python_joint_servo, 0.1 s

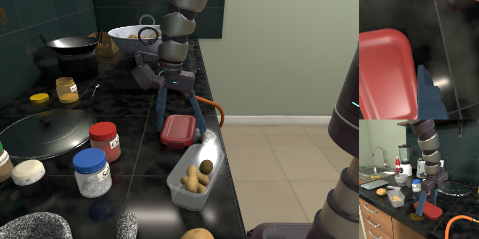R joints 2 25 4 18 4 9 83, 658 -52 838, 15 4 -99, 98 -11 15, 116. Torso joints 343. Camera 595 580 1236, 1 -86 -51, -100 -1 0
arm.servo_j([0.042, 0.430, 0.063, 0.309, 0.070, 0.156, 1.451])
arm.gripper.move(0.116)
torso.move(0.343)

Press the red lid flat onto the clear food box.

arm.servo_j([0.041, 0.431, 0.063, 0.310, 0.071, 0.154, 1.450])
